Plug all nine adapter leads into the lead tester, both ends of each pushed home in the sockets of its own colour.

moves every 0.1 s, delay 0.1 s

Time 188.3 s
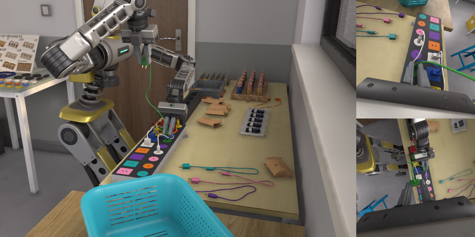C520 R472556546509594533596500474022e414546502 L490627553480567428404500526011e510582664

hold
hold
L500508502
L500510502
L500513502
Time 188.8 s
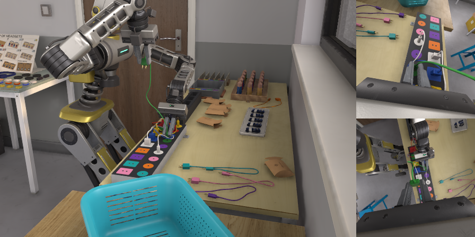C520 R472556546509594533596500474022e414546502 L490627553480566428404500526011e510583664

L500515502e499501498
L500518502
L500520502
L500520502
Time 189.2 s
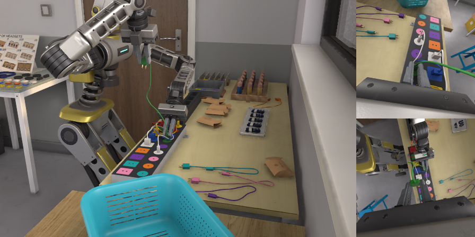C520 R472556546509594533596500474022e414546502 L490628553480565427404501527011e510583664

hold
hold
hold
L500519502
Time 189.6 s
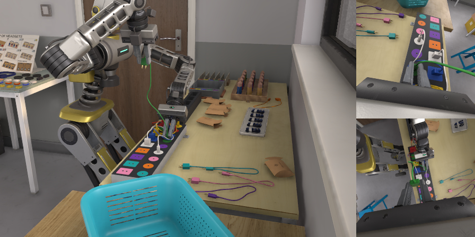C520 R472556546509594533596500474022e414546502 L490628553480565426404501527011e510583664

L500519502
L500520502
L500520502
L500520502
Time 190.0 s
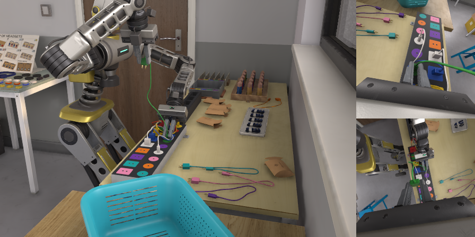C520 R472556546509594533596500474022e414546502 L490629553480565426404501527011e509583664

L500521502
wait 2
L500513501
L500506500
L500502500
L500499501
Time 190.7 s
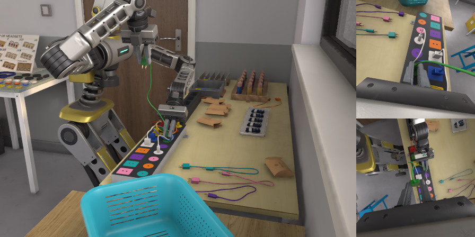C520 R472556545509594533596500474022e414546502 L490629553480566428404500527011e510583664

L500498501
hold
hold
L500499501501500500511
L500500501
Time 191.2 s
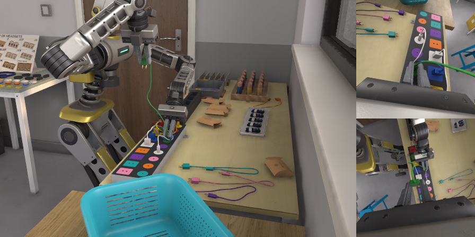C520 R472556545509594533596500474022e414546502 L490629553480567429404500526011e510582663

hold
hold
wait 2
R501502505 L502491506
R503505512 L504480514
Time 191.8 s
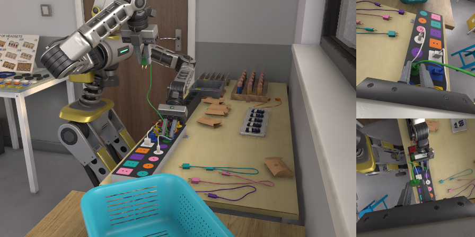C520 R472556545509594533596500474022e414546502 L490629553480568429404500526022e510582663

R505509520 L507471524
R507512526e509494502 L509467533501500500500
R509515533499500500500 L511468542502500499500
R511517540 L512471549503500499500
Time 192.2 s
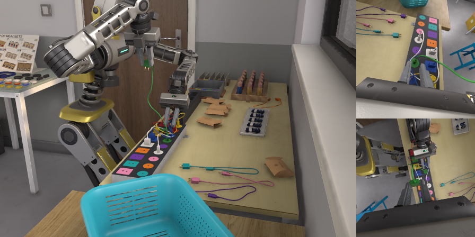C520 R474560553508594533596501474022e417545502 L493618563481568429403500526022e514576673

R513521547 L514473551503500500500
R514524552500500500500 L514475551503500500500
R515526555e542488514 L514475551503501499500e494481549
R515529554501500499500e542490516 L513476551503501499500
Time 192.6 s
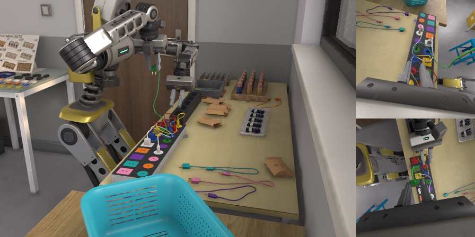C520 R479568573508595531596500474022e430541505 L498606584482571432403500525022e515568693

R512538545506500498500 L511478545503500500500
R508548532512500497500 L509482536
R503554510518500495500 L507488525502501500500
R498556490522500494500 L505493516
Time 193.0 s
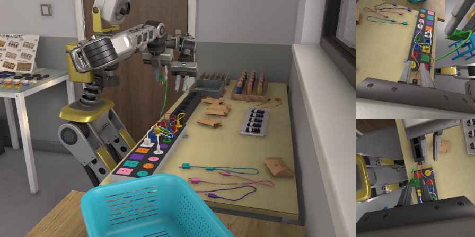C520 R484584592510592539597501474022e443543509 L503596603483573434403500526022e511562711

R495556479521500494500 L502497507
R494554478517501495500 L500499502
R495547483511501496500
R497538487506500498500
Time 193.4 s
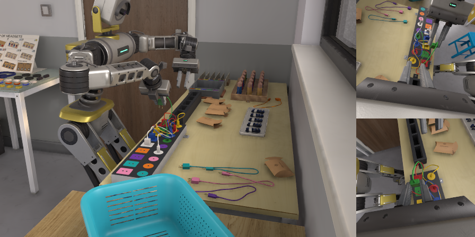C520 R483608586517575564597501474022e422561501 L504594607482574435404500526022e509561715

R498527492
R499517495
R500508498
hold
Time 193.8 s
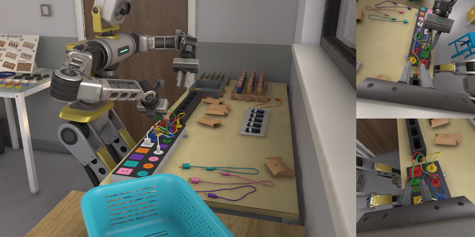C520 R482620582518571568597500474022e417565501 L504594608482574435404500526022e509561715

hold
hold
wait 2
R501503501
R501506502
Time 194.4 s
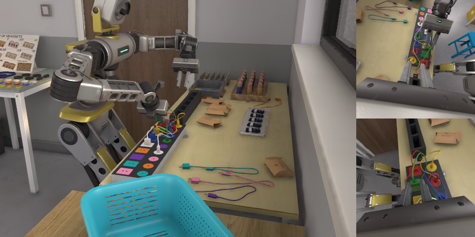C520 R482621582518572567597500474022e417565501 L504594608482574435404500526022e509561715

R501509503e505501500
R501510503e506500500
R501509503
R501508502
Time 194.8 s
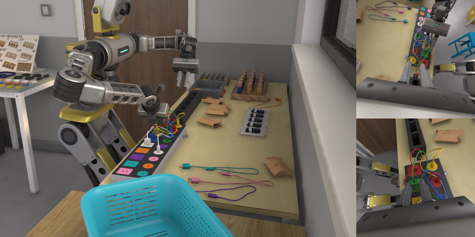C520 R482625583518572567597500474022e419565501 L504594608482574435404500526022e509561715

R501506501
R500505501
R500505501
R500505500
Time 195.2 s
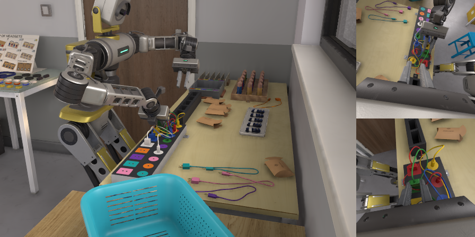C520 R483628584518572567597500474022e421566502 L504594608482574435404500526022e509561715

hold
hold
R499506499
R499510498
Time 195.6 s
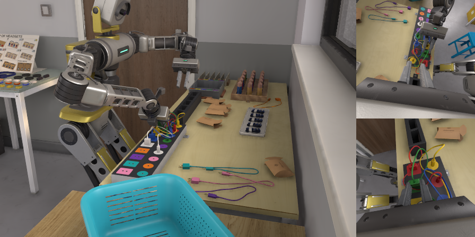C520 R483628584518571568597500474022e421567502 L504594608482574435404500526022e509561715

R499512498
R499513498
R499515498
R499518498
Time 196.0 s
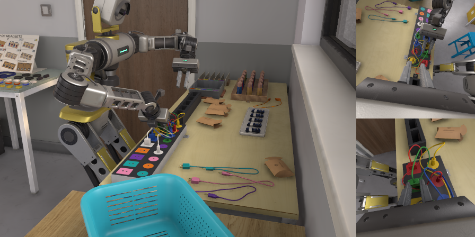C520 R483630584519570569597499474022e420567502 L504594608482574435404500526022e509561715

hold
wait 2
R499516499
R499517499
R499519498
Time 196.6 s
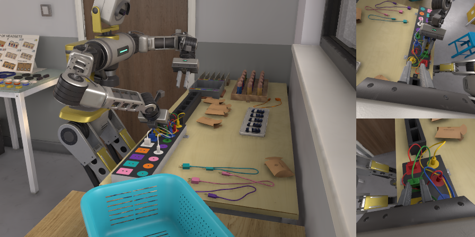C520 R483630584519570569597499474022e420568502 L504594608482574435404500526022e509562715

R499520498
R499521498
R499522499 L502500499
hold
hold
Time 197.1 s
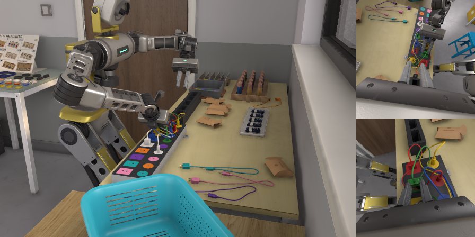C520 R483630584519569570597499474022e420568502 L504594608482574435404500526022e509561715

R499513499
R500505500
R500501500
R500498500
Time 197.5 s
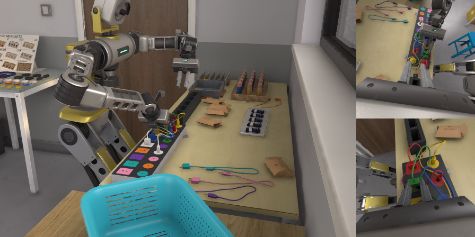C520 R483630584518571568597500474022e421568502 L505594608482574435404500526022e509562715

R500497500 L500500500
hold
hold
R500498500500501500511
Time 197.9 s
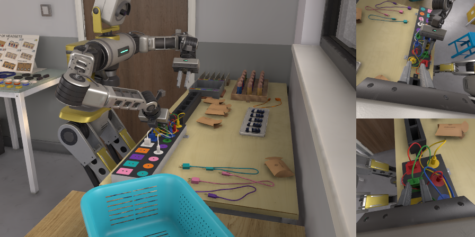C520 R483630584518572567597500474022e421568502 L505594607482574435404500526022e509561715

hold
R499500499
R500502499501500500500
hold
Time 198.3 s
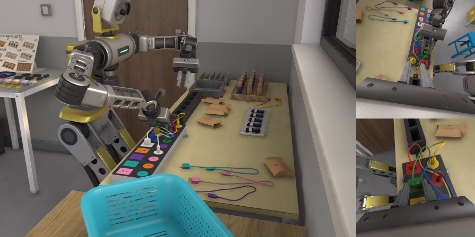C520 R483630584518572567596500474033e421567502 L505594608482574435404500526022e509561715

hold
hold
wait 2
R498492495
R497483489
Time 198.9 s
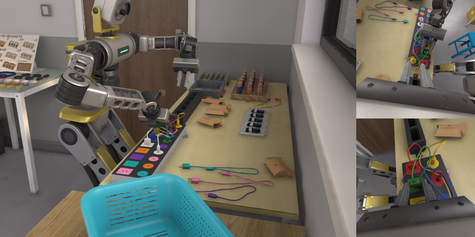C520 R483630584518571568596500474033e421568502 L505594608482574435404500526022e509561715

R496472484499500500500
R494465482498500500500
R495458482497500501500
R496456484496500501500
